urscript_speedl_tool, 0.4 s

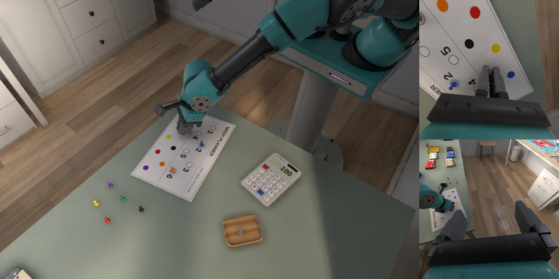R -86 414 884, -77 34 -54, -62 -20 76, 94. L -106 683 582, -32 94 -12, -35 0 94, 7. Camera 710, -3 79 62, 100 4 0

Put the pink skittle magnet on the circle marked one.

speedl(in_tool([0.000, 0.000, 0.000, 0.00, 0.00, 0.00]), a=5) # right
rq_move(0) # right
speedl(in_tool([0.005, 0.000, -0.022, 0.00, 0.00, 0.00]), a=5) # left
rq_move(235) # left
